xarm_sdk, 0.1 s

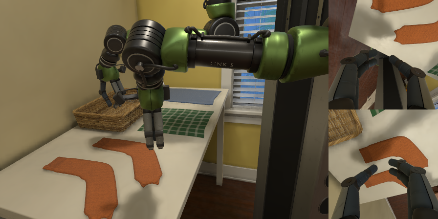R 434 -315 961, -3 3 -100, -69 72 5, 24, tips 0 -22 146, 12 20 146, -12 20 146. L 340 22 961, 0 0 -100, -19 -98 0, 25, tips 0 21 146, 12 -21 147, -12 -21 146. Base. Camera 414 509 1220, -19 -92 -35, -97 23 -7
right.set_servo_cartesian([433.6, -315.5, 961.4, 177.2, -0.1, -136.2])
right.set_gripper_position(165)
right.move_thumb(0.0, -21.6, 145.8)
right.move_index(11.5, 20.0, 146.4)
right.move_middle(-11.5, 20.0, 146.4)
left.set_servo_cartesian([339.7, 22.3, 961.0, 179.8, -0.1, -10.8])
left.set_gripper_position(169)
left.move_thumb(0.0, 21.5, 145.5)
left.move_index(11.5, -20.7, 146.7)
left.move_middle(-11.5, -20.6, 146.1)
base.move(0.0, 0.0, 0.0)

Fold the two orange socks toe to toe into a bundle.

right.set_servo_cartesian([434.0, -315.5, 961.5, 177.3, -0.2, -136.2])
right.set_gripper_position(167)
right.move_thumb(0.0, -21.2, 145.9)
right.move_index(11.5, 20.3, 146.5)
right.move_middle(-11.5, 20.3, 146.5)
left.set_servo_cartesian([340.2, 22.5, 960.9, 179.7, -0.1, -10.8])
left.set_gripper_position(171)
left.move_thumb(0.0, 21.8, 145.1)
left.move_index(11.5, -20.8, 146.2)
left.move_middle(-11.5, -21.8, 146.2)
base.move(-2.7, -27.9, 2.6)
